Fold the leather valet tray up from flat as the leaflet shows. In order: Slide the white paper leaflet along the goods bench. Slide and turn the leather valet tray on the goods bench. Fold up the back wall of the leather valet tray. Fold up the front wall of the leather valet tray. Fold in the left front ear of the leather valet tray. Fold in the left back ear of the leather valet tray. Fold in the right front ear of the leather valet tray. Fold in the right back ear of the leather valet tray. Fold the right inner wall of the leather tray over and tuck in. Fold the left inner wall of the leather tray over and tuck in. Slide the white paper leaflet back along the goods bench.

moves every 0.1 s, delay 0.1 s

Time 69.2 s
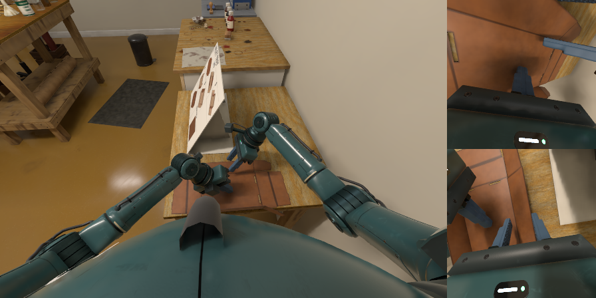C550 R507645347452587490491506599040e569598287 L508649328559580511580440507000e426605265 E495550

hold
hold
R504503512497500499500
R508506521495500499500
R510510516495500500500
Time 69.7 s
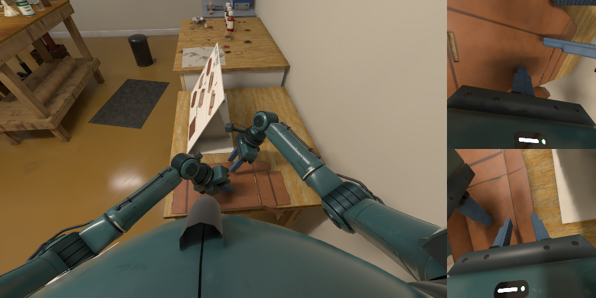C550 R508646350453587486491510599040e568597289 L508649328559580511580440507000e426605265 E495550

R511513506496500500500
R508510496497500500500
R505505490
R503502492
R502501495
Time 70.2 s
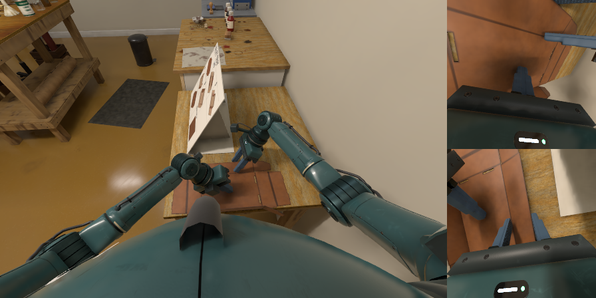C550 R512650350452586483491515598042e567595291 L508649328559580511580440507000e426605265 E495550

R502500495500500499500
R502498494
R502497493500499499500
R502496492500499500500
R503495490500499500500
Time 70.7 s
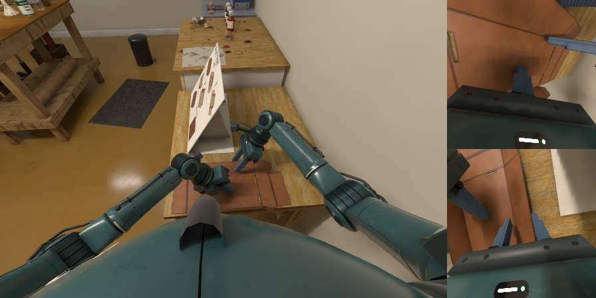C550 R512647349453587486491511599041e569596289 L508649328559580511580440507000e426605265 E495550

R503494488500500499500
R503495485500500499500
R502495485501499500500
R502498483
R502500482500499500500
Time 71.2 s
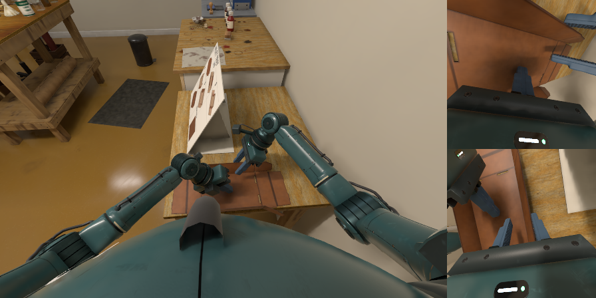C550 R513642343452587489491507599041e574599284 L508649328559580511580440507000e426605265 E495550

R502503481e506509484
R502506482
R502510482
R502514484
R501514489
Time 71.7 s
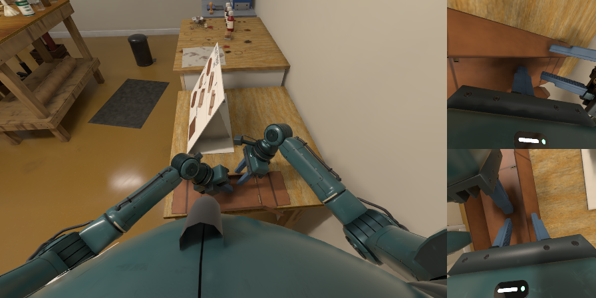C550 R514645333452587489490507599041e578603276 L508649328559580511580440507000e426605265 E495550

R501514493
R501512495
hold
hold
hold
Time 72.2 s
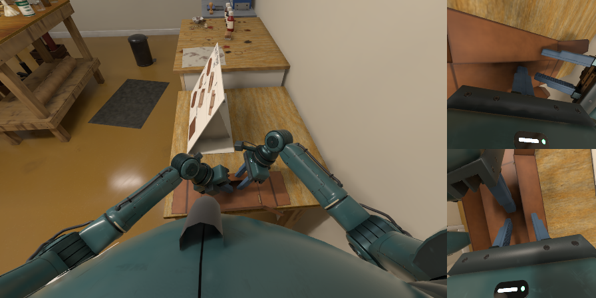C550 R514647332452587490490506599041e579604273 L508649328559580511580440507000e426605265 E495550

hold
hold
R500485500
R501468503498502499460
R508468512497512498500
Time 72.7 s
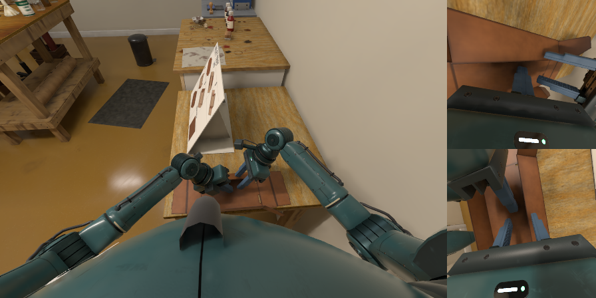C550 R514643331452587489491507599040e580604274 L508649328559580511580440507000e426605265 E495550

R516479517496522497500
R519489521495527497500
R519495523495530497500
R517500525495532498500
R516504526495532499500
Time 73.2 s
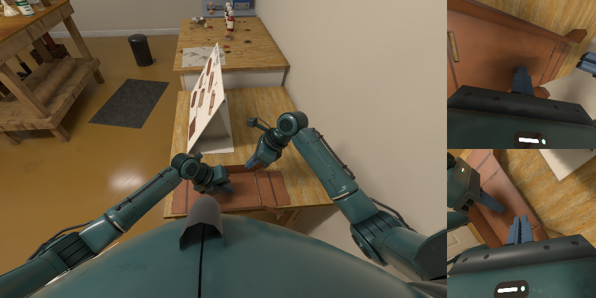C550 R523634341455589503537515592000e581603275 L508649328559580511580440507000e426605265 E495550

R516505526496532500500
R516505526497532502500e490504497
R516505526497532503500
R516504526497532504500
R516504526497532505500
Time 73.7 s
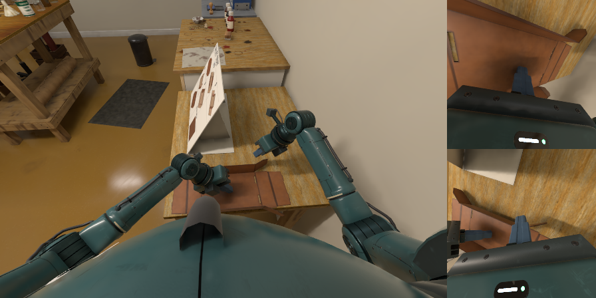C550 R532636355461589522582523552000e577605274 L508650328559580511580440507000e426605265 E495550

R515504524498529505500
R510503515499518503500
hold
hold
hold
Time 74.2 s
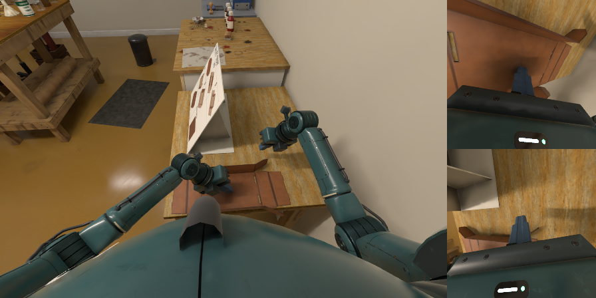C550 R537637363465588532593529521000e573606274 L508650328559580511580440507000e426605265 E495550

hold
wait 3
R500524501
R501542497
R506532473
R510511450
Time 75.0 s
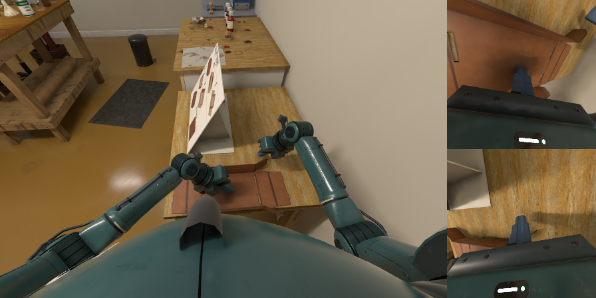C550 R537648360465588532593529521000e573607272 L508649328559580511580440507000e426605265 E495550

R504503448
R492502459
R479501471
R470501480
R467502492
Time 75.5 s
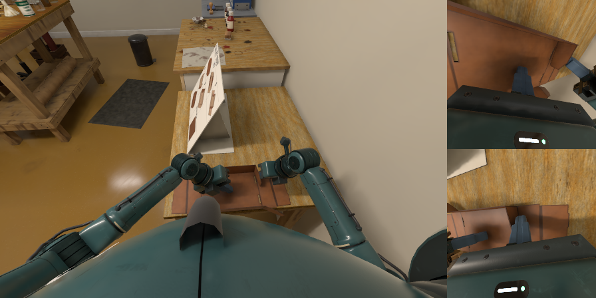C550 R533649338465588533593529521000e577612251 L508650328559580511580440507000e426605265 E495550

R467501502
R477501510
R488501512
R491501510500500501500
R490497506
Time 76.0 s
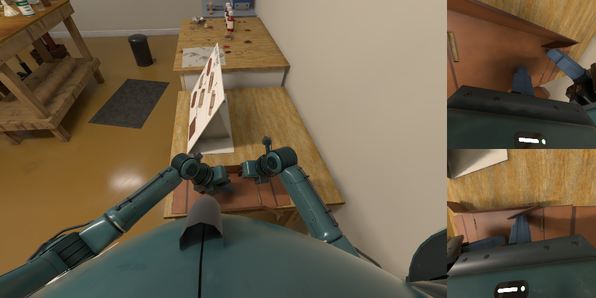C550 R520649340465588532593529521000e569613254 L508650328559580511580440507000e426605265 E495550

R495479500498500501500e493500505
R504462491496501502500
R514468477495501502500
R523484463495501502500
R527495456495501502500
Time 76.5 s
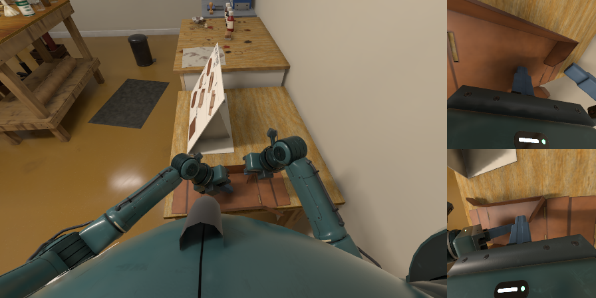C550 R522636333463589528593533518000e568613254 L508649328559580511580440507000e426605265 E495550

R527500454495501502500
R527501454494501502500
R528502454494501502500
R527506455495501501500
R524513459495500501500e513488454
